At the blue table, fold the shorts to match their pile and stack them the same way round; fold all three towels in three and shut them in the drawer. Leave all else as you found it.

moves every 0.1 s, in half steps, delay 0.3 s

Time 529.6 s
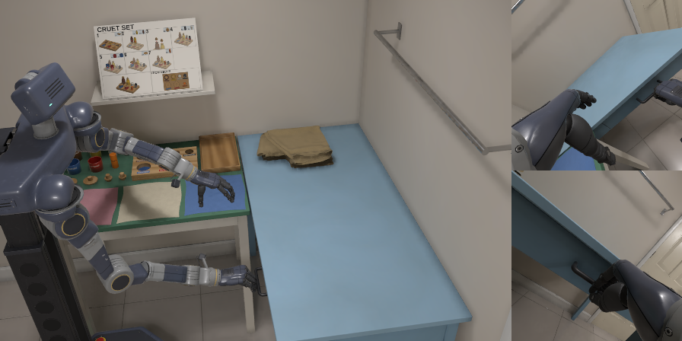C535 R477858587559581508580441511000t515541624i521551626m504545623r488551622l472553609e376790538 L447798633521598500402521503096t515512623i521394624m504394625r487393622l472396602e352762687

hold
hold
hold
Rm499506503
Rt500504499
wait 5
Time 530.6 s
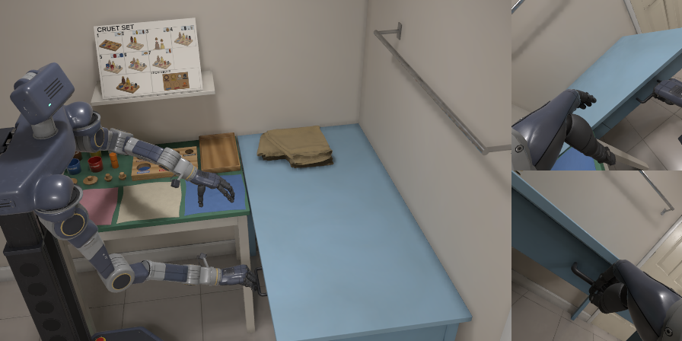C535 R478857587559581508580441511000t516540624i521550625m504543622r488551622l472553609e377790538 L447798634521598500402521503096t515512623i521394624m504394625r487393622l472396602e352762687

hold
hold
hold
Rm499507503
hold
hold
hold
hold
hold
hold
hold
hold
hold
hold
hold
hold
hold
hold
Rt501504498
hold
hold
hold
hold
hold
hold
hold
hold
hold
hold
Rt500504499
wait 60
R485500494502500502500t500503500i500499500m499508504r500502500l500501500
R462498486501500504500t499488503i501514503m498520507r499513504l497512502
R439492478t500464503i501535503m497537506r499537504l496533501
R428482470499498504500t500451499i500550498m500552500r499548500l500544495
R432474467499498508500t500460496i499541496m502540497r501536497l503532493
R447470465498498510500i499526495l502515495 L498498498
R458462459498496512500m501508498r501509497l501508496
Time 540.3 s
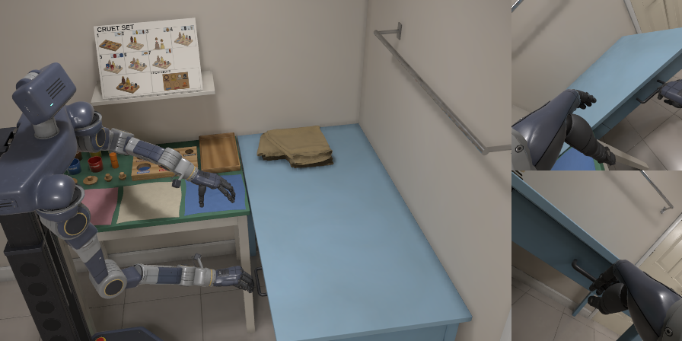C535 R471857585557582508581442511022t515527627i522563628m502565629r486567626l469568612e368792533 L447798634520598500402520503096t515512623i521394624m504394625r487393622l472396602e352762687

R465450452498496516500m500503499
R472440449498494516500t500501500l501505497
R476434446498494516500t500501500r500501500
R482430447496494515500
R490432450496494515500e485492467
